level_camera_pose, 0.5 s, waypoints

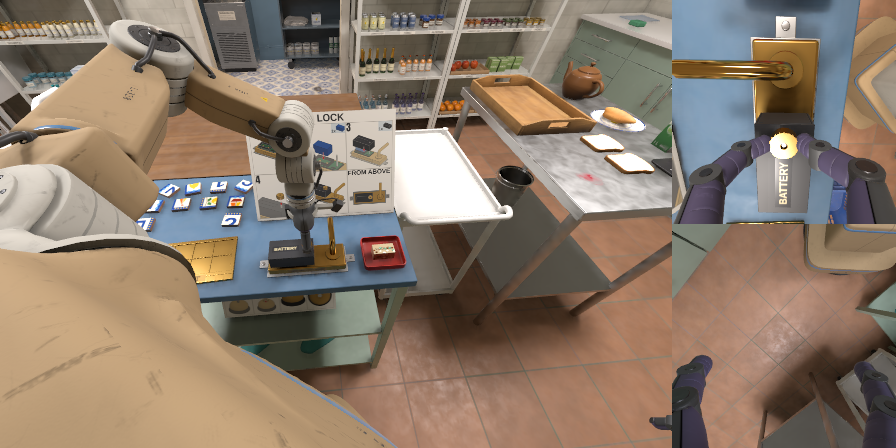R 568 530 6, 0 100 0, -74 0 67, 126, tips 0 -74 146, 0 74 147. L -73 537 419, 0 100 0, 15 0 -99, 19, tips 0 18 146, 0 -18 146. Base. Head 42 48. Camera 1477, 0 74 67, 100 0 0
R642633251500600500426500567126t500500500i500500500 L482634355500600500515500401019t500500500i500500500 B500500500 E500500

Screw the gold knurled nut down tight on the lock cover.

L482634355500600500562500422031t500506500i500494500
